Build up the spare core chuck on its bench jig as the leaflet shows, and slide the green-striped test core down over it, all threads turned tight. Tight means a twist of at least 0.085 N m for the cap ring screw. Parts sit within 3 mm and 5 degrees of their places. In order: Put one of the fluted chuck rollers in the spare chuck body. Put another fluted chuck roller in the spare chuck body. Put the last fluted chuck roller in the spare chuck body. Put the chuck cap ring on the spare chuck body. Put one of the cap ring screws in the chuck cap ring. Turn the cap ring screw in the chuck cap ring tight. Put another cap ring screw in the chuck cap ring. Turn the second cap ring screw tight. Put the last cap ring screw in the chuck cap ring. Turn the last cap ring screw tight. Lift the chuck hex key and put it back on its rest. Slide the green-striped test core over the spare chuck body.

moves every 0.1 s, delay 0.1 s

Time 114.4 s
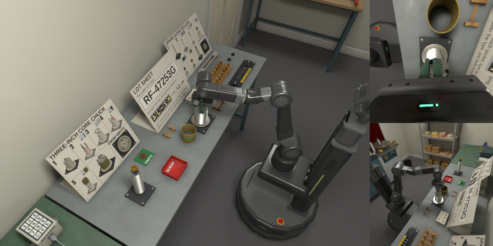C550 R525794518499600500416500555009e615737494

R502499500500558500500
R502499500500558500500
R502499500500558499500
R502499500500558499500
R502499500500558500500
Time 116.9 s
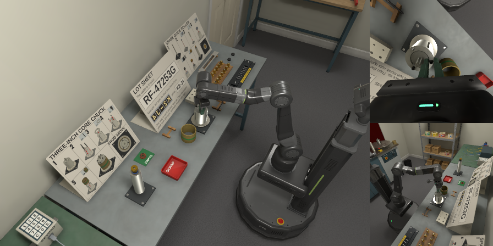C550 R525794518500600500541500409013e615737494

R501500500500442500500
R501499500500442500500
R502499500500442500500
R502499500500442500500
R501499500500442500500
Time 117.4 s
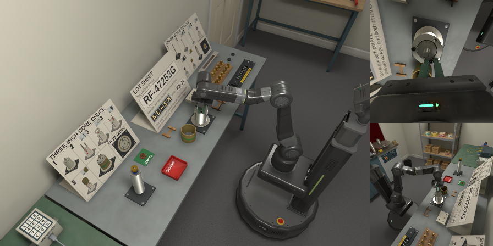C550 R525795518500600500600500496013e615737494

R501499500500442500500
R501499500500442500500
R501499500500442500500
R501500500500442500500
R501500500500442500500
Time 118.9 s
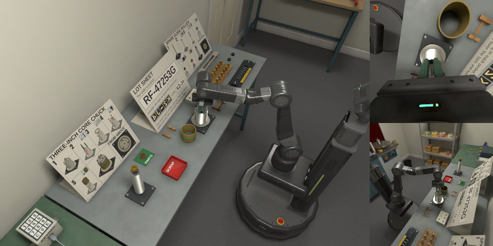C550 R525794518500600500401500484013e615737494

R501499500500442501500
R501499500500442500500
R501499500500446500487
R501499500500467500500
R501499500500489501500
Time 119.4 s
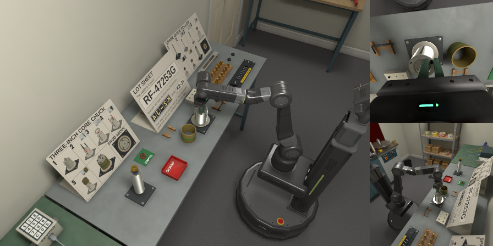C550 R525795518500600500464500407011e615737494

hold
hold
hold
R501499500500524500500
R501499500500548500500
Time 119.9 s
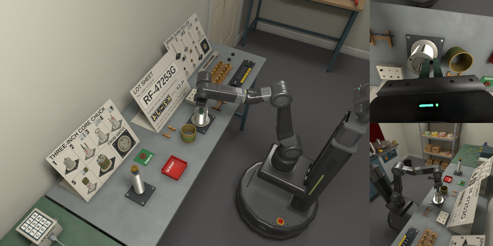C550 R525795518500600500454500411009e615737494

R501499500500556500500
R501499500500557500500
R501499500500556500500
R501499500500556500500
R502499500500557500500
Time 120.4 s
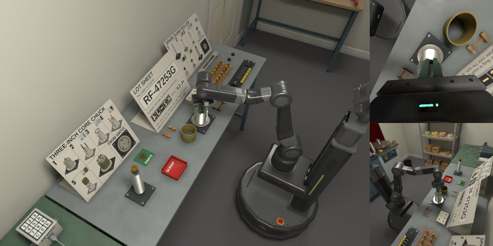C550 R525795518500600500400500499009e615737494

R502499500500557500500
R502499500500556500500
R502499500500556500500
R502499500499557500500
R502499500499557500500
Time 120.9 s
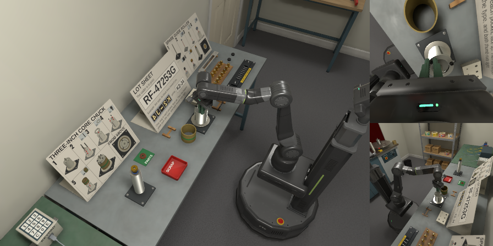C550 R525795518500600500453500588009e615737494

R502499500500556500500
R502499500500556499500
R502499500499557500500
R502499500500557500500
R502499500500556500500
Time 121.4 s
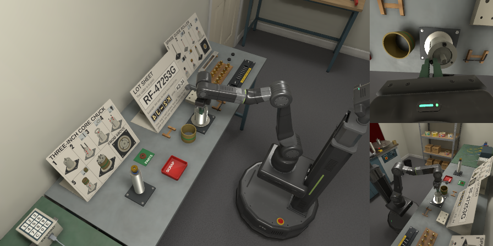C550 R525795518500600500556500583009e615737494

R502499500500556500500
R502499500499557500500
R502499500499557500500
R502499500500556500500
R502499500500556500500
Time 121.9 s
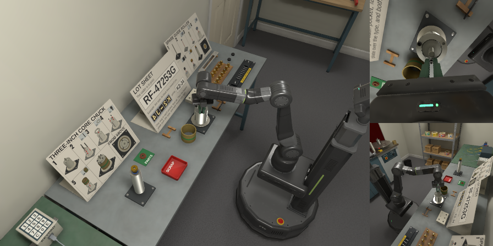C550 R525795518500600500599500489009e615737494

R502499500500557500500
R502499500500553500510
R502499500500532500504
R501499499500511500500
hold
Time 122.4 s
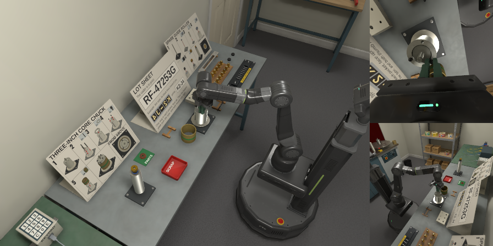C550 R525795518500600500567500426014e615737494

hold
hold
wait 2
R502488501
R502476502500498500500
R501469508500489500500
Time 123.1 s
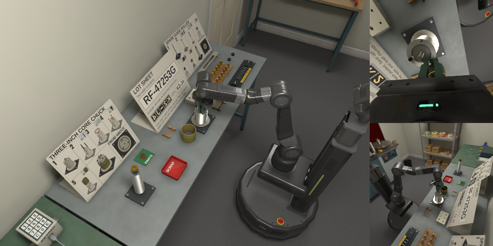C550 R525791518500600500567500426013e615737494

R501468516500479500507
R501478526500466500500
R502491535500456500500
R502500543500454500500
R502503548500454500500
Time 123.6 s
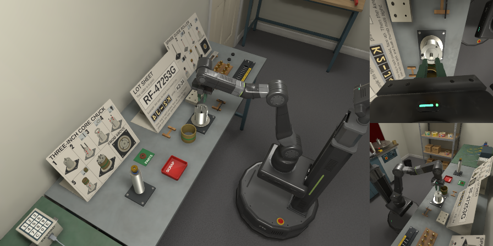C550 R526780532500600500597500476020e610739500

R502509549500454500500
R502514547500455500500
R502519544501454500500
R502524542501452500500
R502528540501452500500
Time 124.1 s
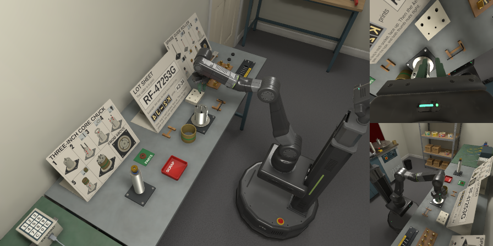C550 R527788558500600500580500560020e604744511

R501530539500454500500
R501530537500456500500
R501529534501459501500
R502526524501470501500
R502522514500482500500
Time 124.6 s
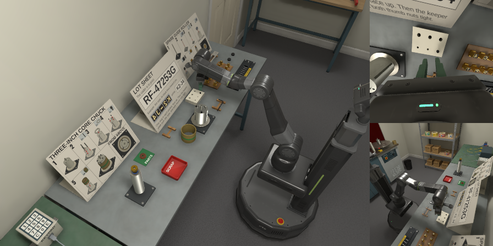C550 R527805578500600500511500599020e600749521

R501519506500492500500
R500515502
R501507500501500500500
hold
hold
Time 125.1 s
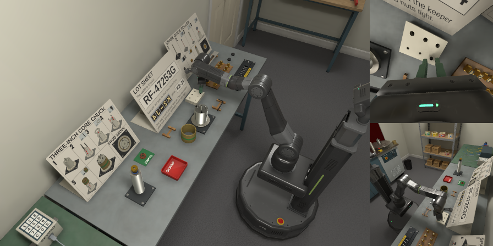C550 R528813581500600500499500600020e599750522

hold
hold
hold
R500499499
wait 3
R501505500
R501510500
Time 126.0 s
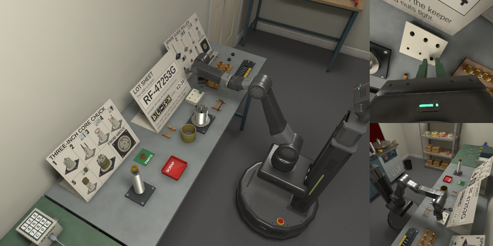C550 R528814581500600500499500600020e599750522

R501511499
R501508499
hold
R501500500
R500499500500500500480
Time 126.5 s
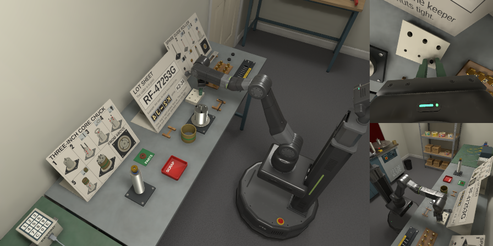C550 R528817581500600500499500600020e599750522

hold
hold
hold
hold
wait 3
R501490499500497501500
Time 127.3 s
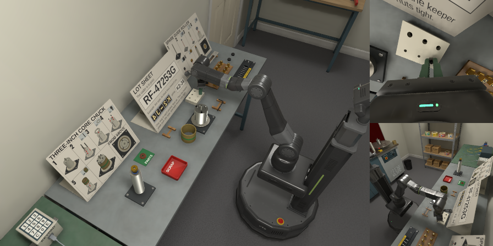C550 R527817581500600500499500600009e599750522

R502479497500491501500
R502471491500477500500
R502469485500462500500
R503471476500457500500
R504474469500457500500
